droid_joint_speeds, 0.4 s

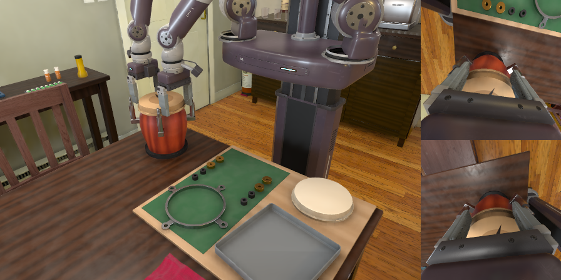R joints 37 23 40 102 0 15 -129, 322 -387 191, 1 0 -100, -100 -3 -1, 92. L joints -58 49 24 65 1 42 -30, 316 -229 191, -1 0 -100, 100 4 -1, 92. Torso joints 814. Base. Camera 883 486 597, -61 -61 -51, -69 72 -3

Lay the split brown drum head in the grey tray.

[0.00, 0.00, 0.00, 0.00, 0.00, 0.01, 0.00, 0.17, 0.00, 0.01, -0.01, -0.01, 0.00, 0.01, 0.00, 0.17, 0.000, 0.000, 0.000, 0.000]
